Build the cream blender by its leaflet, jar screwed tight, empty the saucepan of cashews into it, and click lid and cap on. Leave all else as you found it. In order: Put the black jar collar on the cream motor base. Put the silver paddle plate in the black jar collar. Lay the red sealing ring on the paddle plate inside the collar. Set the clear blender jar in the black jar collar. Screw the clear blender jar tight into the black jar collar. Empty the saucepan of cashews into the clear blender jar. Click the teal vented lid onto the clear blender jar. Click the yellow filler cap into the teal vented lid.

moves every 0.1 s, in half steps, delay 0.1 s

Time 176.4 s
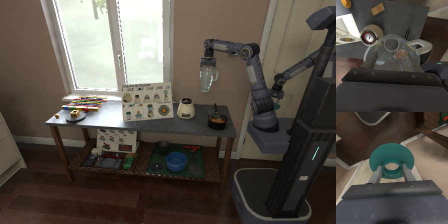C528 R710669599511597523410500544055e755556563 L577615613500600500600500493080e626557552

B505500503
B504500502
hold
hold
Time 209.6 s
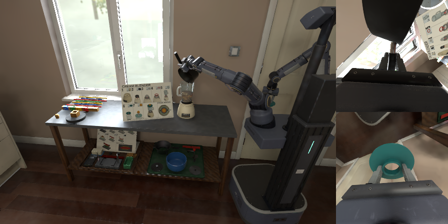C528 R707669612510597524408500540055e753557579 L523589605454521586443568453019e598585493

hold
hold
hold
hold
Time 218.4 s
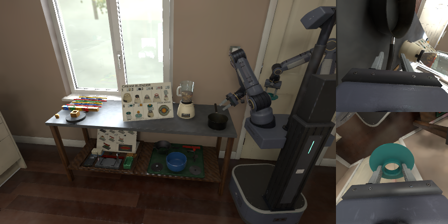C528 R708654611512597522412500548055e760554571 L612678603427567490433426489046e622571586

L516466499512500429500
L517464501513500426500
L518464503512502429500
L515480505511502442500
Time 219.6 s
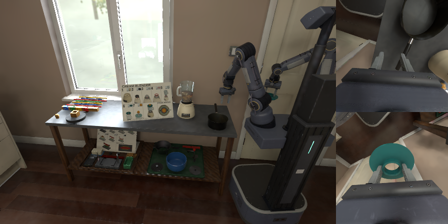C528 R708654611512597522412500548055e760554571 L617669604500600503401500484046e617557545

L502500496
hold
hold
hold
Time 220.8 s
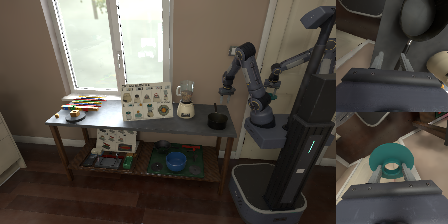C528 R707655611512597523411500546055e759554572 L616670602500600503402500483046e617557544

B502495531
B502495536
B502493541
B501492546
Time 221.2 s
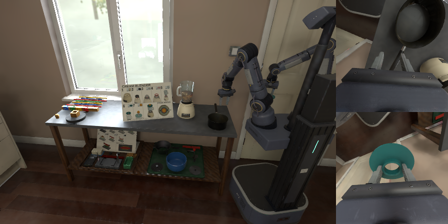C528 R701655612510597524408500538055e757554578 L612670595499600503403500474046e617557537

B502491551
B502491555
B503490560
B503490564
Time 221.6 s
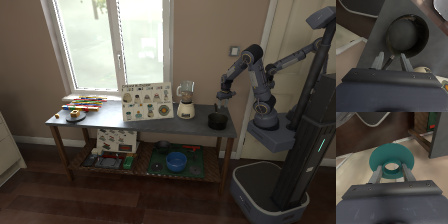C528 R692655612506597525403500525055e752554586 L606670582499600503408500460046e620557526

B503488570
B503488573
B504487577
B504487578
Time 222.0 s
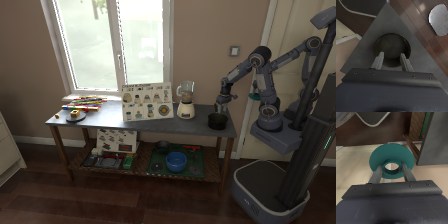C528 R679655609501597526400500503055e742554598 L601670562498600502419500441046e628557507

B504486583
B504486585
B504486588
B504486587
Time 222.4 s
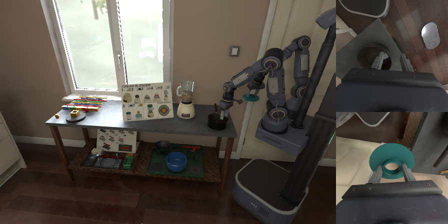C528 R667655604495597525402500482055e732554606 L601670542498600502433500426046e637557496

B504485588
B505484591
B505485592
B505485592
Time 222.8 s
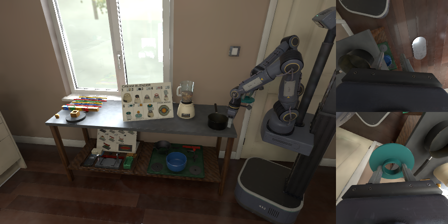C528 R654655595489597523409500458055e717554613 L606670518497600501454500411046e652557482

L502500499 B504485590
B504485589
B504485591
B505485589
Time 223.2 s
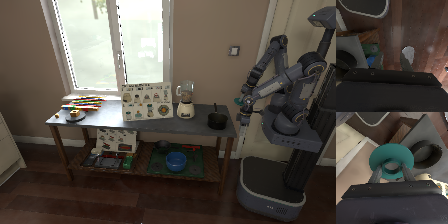C528 R643655582484597520423500436055e700554616 L617670495497600501478500402046e671557473

B504486584
B504486585
B504487581
B504487579
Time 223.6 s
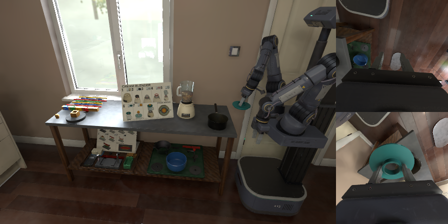C528 R636655568479597515441500419055e683554614 L633670477497600500503500400046e690557469

B504488575
B503488574
B503488570
B503489565
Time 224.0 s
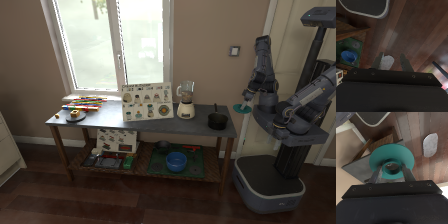C528 R634655553476597510463500407055e666554608 L652670464497600499527500404046e712557470

B503490560
B502491555
B502491552
B502492546
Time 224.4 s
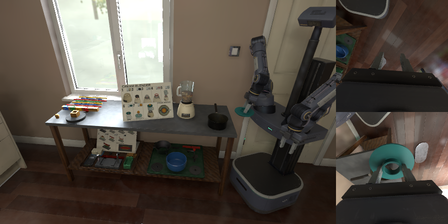C528 R634655543475597506478500403055e658554604 L665670458497600499542500409046e722557473

B502493540
B502495534
B501495530
B501496525
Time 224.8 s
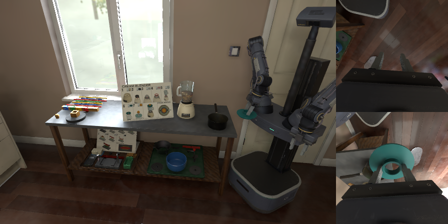C528 R635655536475597503489500401055e652554599 L676670455497600498552500415046e731557476

B501497519
B501498513
B500499507
hold
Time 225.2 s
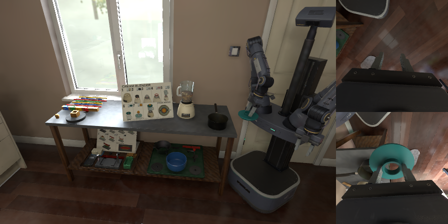C528 R636655532474597501495500400055e649554596 L682670454498600498557500418046e735557478

hold
hold
hold
hold
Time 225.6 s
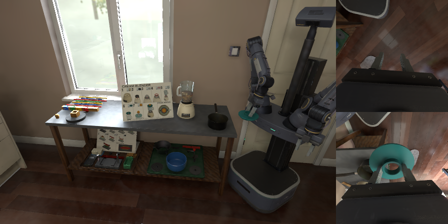C528 R636655532474597501496500400055e649554596 L683670454498600498557500418046e735557478

hold
hold
hold
hold
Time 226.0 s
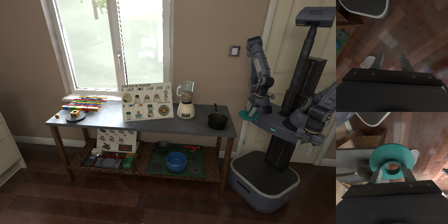C528 R636655532474597501496500400055e649554596 L682670454498600498557500418046e735557478

hold
hold
hold
hold
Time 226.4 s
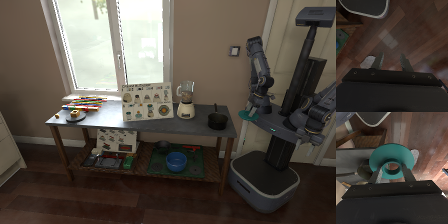C528 R636655532474597501496500400055e649554596 L682670454498600498557500418046e735557478

hold
hold
hold
hold
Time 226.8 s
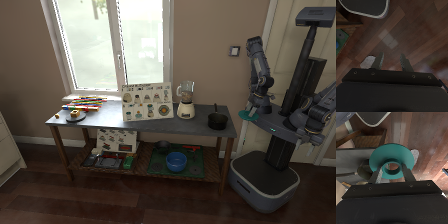C528 R636655532474597501496500400055e649554596 L682670454498600498557500418046e735557478

hold
hold
hold
hold
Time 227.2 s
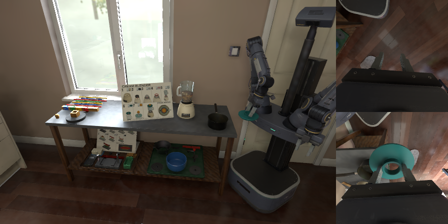C528 R636655532474597501496500400055e649554596 L682670454498600498557500418046e735557478

hold
R498498504
R481496519
R459494537
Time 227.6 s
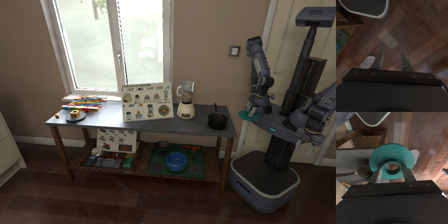C528 R636655532474597501496500400055e649554596 L682670454498600498557500418046e735557478

R434484560
R415472576
R406462584
R404454585
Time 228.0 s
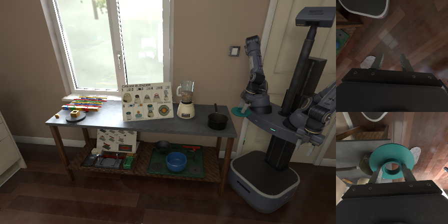C528 R623652542475597501496500400055e650553607 L682670454498600498557500418046e735557478

R404448585
R406444584
R405440582
R408440580
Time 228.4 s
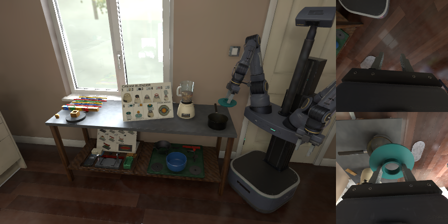C528 R603642560475597501496500400055e656553620 L682670454498600498557500418046e735557478

R408438580501502502500
R410438579
R407436581
R408440580
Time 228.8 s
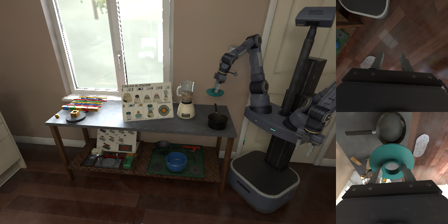C528 R584629576475597501495500400055e658554623 L682670454498600498557500418046e735557478

R408442580
R409442582
R406446584
R404454585
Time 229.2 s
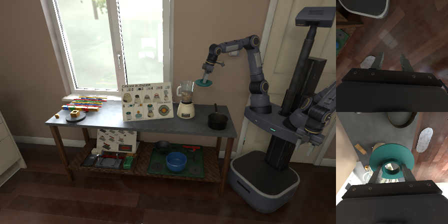C528 R565617593475597501495500400055e652555621 L682670454498600498557500418046e735557478

R406470579
R411484576
R434504557
R459514540
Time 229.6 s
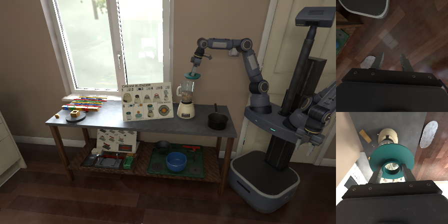C528 R545611609475597501495500400055e638560617 L682670454498600498557500418046e735557478

R481512519
hold
hold
hold
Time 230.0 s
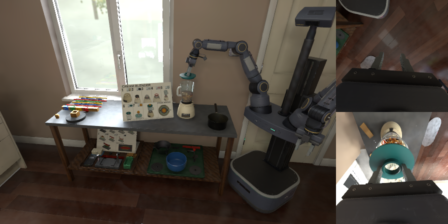C528 R539613614474597501495500400055e633563616 L682670454498600498557500418046e735557479

R503498501
hold
hold
R502498499
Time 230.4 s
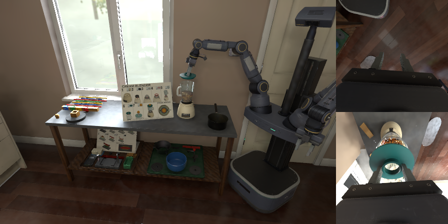C528 R540613614474597501495500400055e633563616 L682670454498600498557500418046e735557478

hold
hold
hold
hold
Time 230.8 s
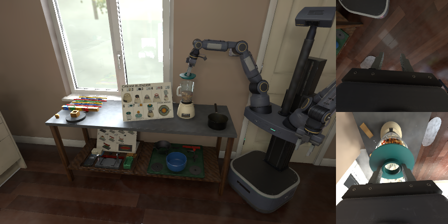C528 R539613614474597501495500400055e633563616 L682670454498600498557500418046e735557478

hold
hold
hold
hold
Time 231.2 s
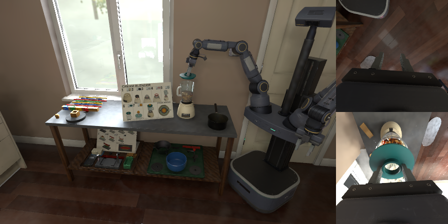C528 R539613614474597501495500400055e633563616 L682670454498600498557500418046e735557478

hold
hold
hold
hold
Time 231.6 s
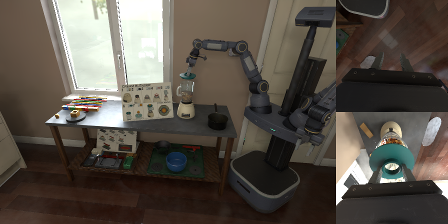C528 R539613614474597501495500400055e633563616 L682670454498600498557500418046e735557478

hold
hold
hold
hold
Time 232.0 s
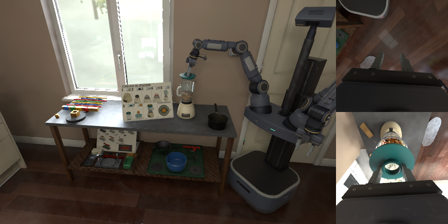C528 R539613614474597501495500400055e633563616 L682670454498600498557500418046e735557478

hold
hold
R504520500
R503544498
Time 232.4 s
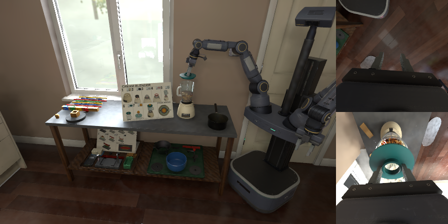C528 R539613614474597501495500400055e633563616 L682670454498600498557500418046e735557478

R503552498
R503542498
R503534501
R503528501
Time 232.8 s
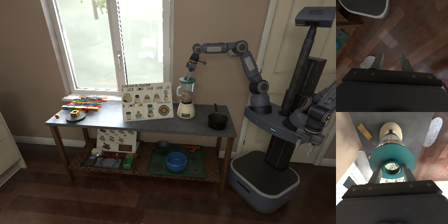C528 R540622614474597501495500400055e633563617 L682670454498600498557500418046e735557478

R503522501
R502516499
R503514501
R502516499
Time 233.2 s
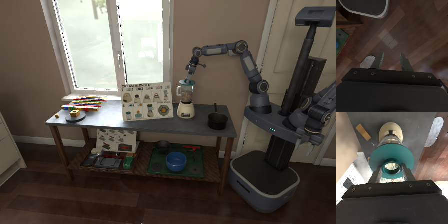C528 R540627614474597501495500400055e633563617 L682670454498600498557500418046e735557478

R502522499
R503528501
R503528501
R503526501
